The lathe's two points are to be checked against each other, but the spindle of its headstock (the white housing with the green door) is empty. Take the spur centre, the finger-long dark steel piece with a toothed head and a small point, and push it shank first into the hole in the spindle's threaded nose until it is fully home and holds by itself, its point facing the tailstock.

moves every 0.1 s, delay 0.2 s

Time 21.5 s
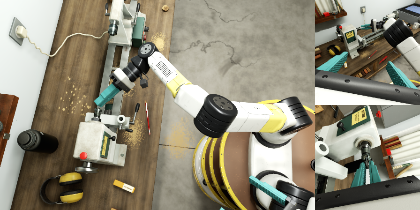C575 R442726312427519434476403498012e542682292 L550672238439558553574520564110e675661191

R499500484
R499499482
R499499475e502501486
R498499470e501503485
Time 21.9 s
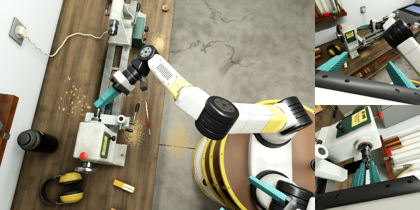C575 R441726310426519436476403498012e544680290 L550672238439558553574520564110e674661191

R498499466
R497499463
R497499463
R501499497500500500500
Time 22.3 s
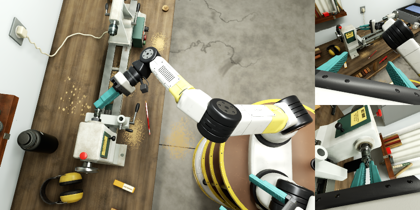C575 R441726310424520438476403498012e545680287 L550672239439559553574520564110e674661191

hold
hold
R501499494e496506500 L501500504
R501499495
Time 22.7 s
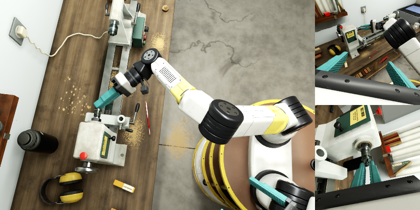C575 R441726310422520441476403499012e545679287 L550672237438558553574520564110e675661191

R501499497
R501499498 L501499500
R501499498500497500500 L501499500
R502499498499494500500
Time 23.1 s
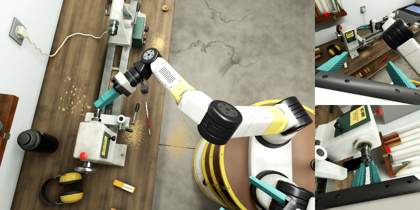C575 R441726310423520440476403499012e545679287 L550672238439558553574520564110e675661191

R502500496498492500500 L502499499
R502500497
R502500498500498500530
hold
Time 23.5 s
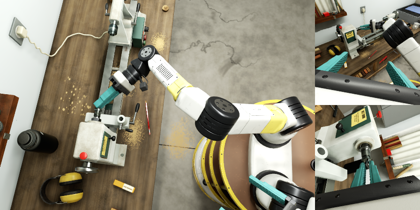C575 R441726310427519434477403498012e543681291 L550672238439558553574520564110e675661191

L501500500
hold
hold
hold
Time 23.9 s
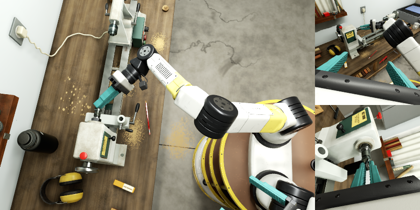C575 R441726310428519433477403498022e543681292 L550672238439558553574520564110e675661191

hold
hold
R502499498
R505498492
R507497488
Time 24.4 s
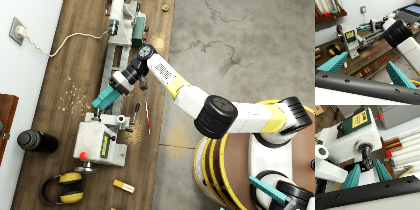C575 R441726309428519433476403498042e543681291 L550672238439558553574520564110e675661191

hold
hold
R501499501500500500460
R501499500500500500460
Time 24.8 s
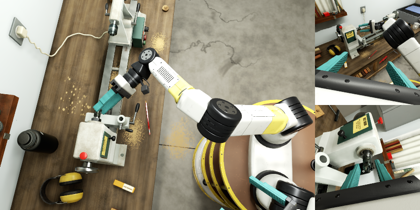C575 R443725306428519433477403498042e544680289 L550672238439558553574520564110e675661191

R501499500500500500460
hold
R501500500500500500490
R501500500500500500490
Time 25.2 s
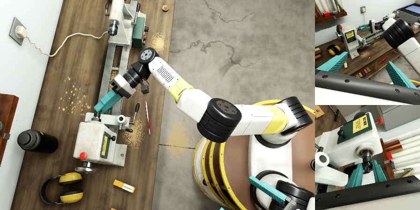C575 R443725306428519433477403498026e544680289 L550672238439558553574520564110e675661191

R501500501500500500490
R502500502
R502500505
R502500506
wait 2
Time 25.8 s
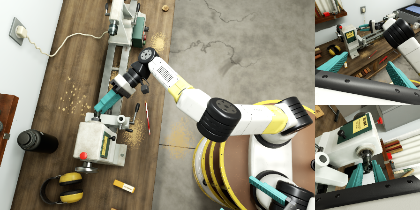C575 R443725306428518433477403498026e544680289 L550672237439558553574520564110e675661191

hold
hold
R502500506500501500518
hold
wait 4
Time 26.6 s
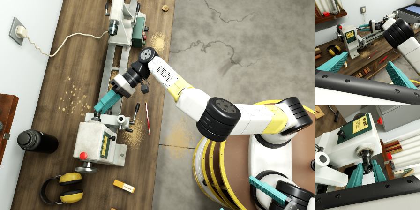C575 R443725307428519433477403498043e544680290 L550672238439558553574520564110e674661191

R504497502500500500520e499502499
R511494509500500501500e500499502
R519491518501500502526e502495508
R526485527501500504500e504491513
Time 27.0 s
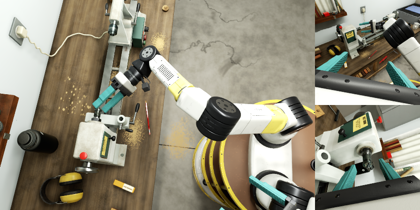C575 R445724309428518433477403498064e544679290 L550672238439558553574520564110e675661191

R529479531500500506524e510482524
R528476532500500506500e518472535
R526474531501499506500e522471537
R522475527501499505500e520478531
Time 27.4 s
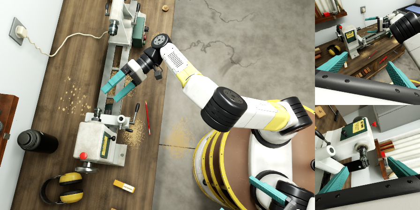C575 R455718320426514434484401498110e547674296 L550672238439558553574520564110e675661191

R516480520500500504500e517484524
R508489510e509492513
R503496502
hold
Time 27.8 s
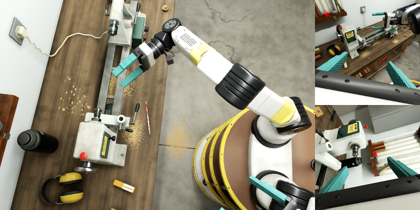C575 R463708331426509434491400497110e556663309 L550672238439558553574520564110e674661191

hold
hold
hold
hold
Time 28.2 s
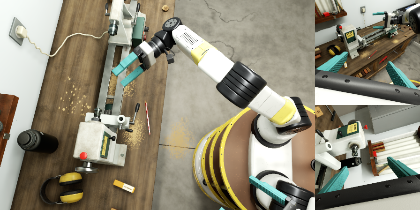C575 R463708331426509433491400497110e557663310 L550672238439558553574520564110e674661191

hold
hold
hold
hold
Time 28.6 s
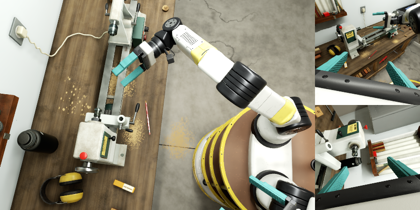C575 R463708331426509433491400497110e557663310 L550672238439558553574520564110e674661191

done
